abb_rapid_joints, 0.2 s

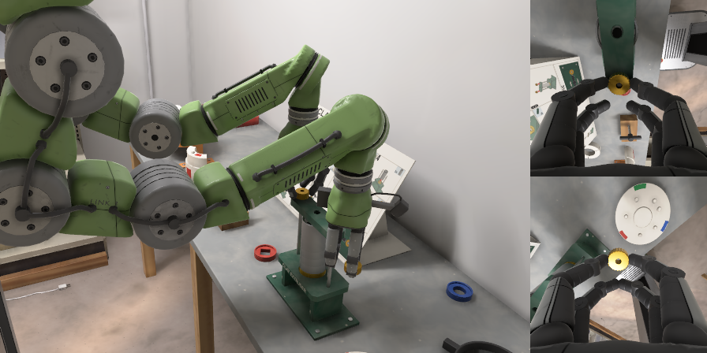R joints 3 -24 84 50 124 142 -105, 475 -222 232, 0 0 -100, -69 -72 0, 23, tips 19 -19 146, 18 20 146, -18 6 141, -18 -6 142. L joints -22 14 40 65 105 165 121, 528 17 247, 0 -1 -100, -100 9 0, 26, tips 18 21 147, 18 -21 147, -18 -20 147, -18 20 146. Torso joints 815. Base. Camera 23 -776 756, 42 78 -46, 89 -46 2
T_ROB_R: MoveAbsJ [3.4,-24.1,83.8,50.3,124.5,142.0,-104.9], vmax, fine, tool0;
T_ROB_R: g_MoveTo 23.1;
T_ROB_R: Set_thumb [18.8,-19.5,145.9];
T_ROB_R: Set_index [18.4,19.6,146.3];
T_ROB_R: Set_middle [-18.4,5.6,141.3];
T_ROB_R: Set_ring [-18.4,-5.8,141.5];
T_ROB_L: MoveAbsJ [-21.8,13.6,39.7,65.1,104.9,165.3,121.3], vmax, fine, tool0;
T_ROB_L: g_MoveTo 26.3;
T_ROB_L: Set_thumb [18.2,21.1,147.0];
T_ROB_L: Set_index [18.4,-21.2,147.0];
T_ROB_L: Set_middle [-18.4,-19.8,146.7];
T_ROB_L: Set_ring [-18.4,19.5,146.3];
Set_torso [814.6];
Set_base [0.0,0.0,0.0];

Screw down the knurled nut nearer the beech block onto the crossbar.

T_ROB_R: MoveAbsJ [3.4,-23.9,83.7,50.2,124.5,141.9,-104.9], vmax, fine, tool0;
T_ROB_R: g_MoveTo 8.3;
T_ROB_R: Set_thumb [18.7,-2.8,139.2];
T_ROB_R: Set_index [18.9,-6.0,135.7];
T_ROB_R: Set_middle [-18.4,-4.0,136.7];
T_ROB_R: Set_ring [-18.4,3.1,137.5];
T_ROB_L: MoveAbsJ [-21.8,13.7,39.5,65.1,105.0,165.1,121.1], vmax, fine, tool0;
T_ROB_L: g_MoveTo 11.6;
T_ROB_L: Set_thumb [18.2,17.3,144.5];
T_ROB_L: Set_index [18.4,-15.6,144.1];
T_ROB_L: Set_middle [-18.4,-15.4,144.2];
T_ROB_L: Set_ring [-18.4,15.1,143.8];
Set_base [0.0,0.1,0.0];
